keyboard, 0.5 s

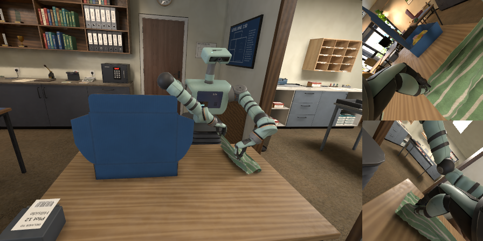R 278 457 985, 23 97 4, 96 -23 15, 0, tips 13 32 105, 19 41 105, 6 37 105. L 314 465 758, -3 100 4, 99 3 13, 0, tips 11 -35 105, 18 -41 105, 4 -39 106. Base. Camera 566, 2 35 94, 100 -5 0

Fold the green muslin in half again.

R> a53 f26 s7 l3 L> a50 f26 s7 k1 l1
